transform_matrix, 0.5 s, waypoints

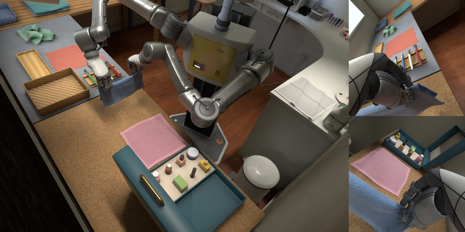R 474 -378 189, 1 0 -100, 42 91 0, 3, tips 17 44 134, 25 67 134, 7 60 136, -11 47 60. L 310 -301 189, 0 0 -100, 19 98 0, 2, tips 19 -51 133, 26 -68 135, 6 -69 134, -11 -46 60. Base. Camera 1119 234 1016, -61 -23 -76, -46 88 11
right matrix: -0.905 0.424 0.010 0.474 0.424 0.905 -0.002 -0.378 -0.010 0.002 -1.000 0.189; gripper: 0.003; thumb: 0.017 0.044 0.134; index: 0.025 0.067 0.134; middle: 0.007 0.060 0.136; ring: -0.011 0.047 0.060
left matrix: -0.982 0.190 -0.001 0.310 0.190 0.982 0.000 -0.301 0.001 0.000 -1.000 0.189; gripper: 0.002; thumb: 0.019 -0.051 0.133; index: 0.026 -0.068 0.135; middle: 0.006 -0.069 0.134; ring: -0.011 -0.046 0.060
base: 0.000 0.000 0.000

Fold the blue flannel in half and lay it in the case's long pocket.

right matrix: -0.904 0.427 -0.004 0.474 0.427 0.904 0.008 -0.377 0.007 0.006 -1.000 0.246; gripper: 0.000; thumb: 0.018 0.055 0.130; index: 0.024 0.067 0.134; middle: 0.006 0.052 0.133
left matrix: -0.997 0.083 -0.002 0.310 0.083 0.997 0.000 -0.300 0.002 0.000 -1.000 0.245; gripper: 0.000; thumb: 0.019 -0.057 0.131; index: 0.025 -0.063 0.134; middle: 0.006 -0.067 0.133
